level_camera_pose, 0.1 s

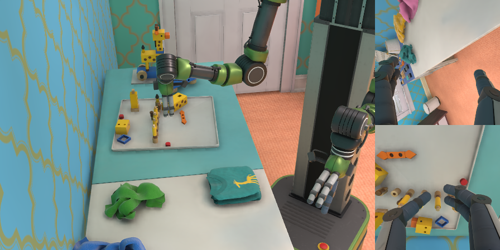R -112 910 1450, 0 100 0, 19 0 -98, 22, tips 0 -20 146, 12 19 147, -12 19 147. L 328 851 854, -45 66 -59, 40 75 53, 126, tips 0 75 145, 12 -74 147, -12 -74 147. Base. Camera 1029, -2 56 83, 100 4 0
R472728612500600500519500402022t500500500i500500500m500500500 L582713464455566441540575553126t500500500i500500500m500500500 B500500500

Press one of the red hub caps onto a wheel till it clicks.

R472733599500600499526499403022t500501500
